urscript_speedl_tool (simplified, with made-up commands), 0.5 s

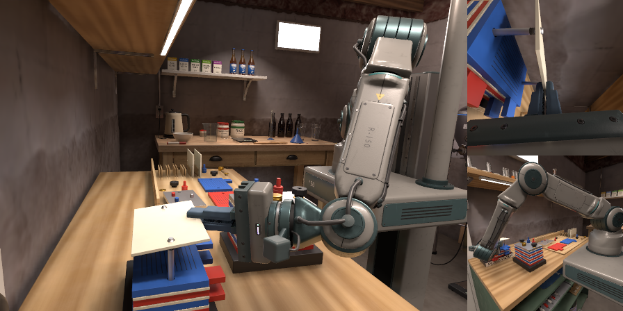R -53 179 447, -95 9 31, -10 -99 -3, 3. Base. Camera 1180, 1 17 99, 100 -4 0

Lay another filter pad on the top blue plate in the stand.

speedl(in_tool([0.000, -0.024, 0.002, 0.00, 0.00, 0.00]), a=5)
rq_move(254)
set_base([0.000, 0.000, 0.000])
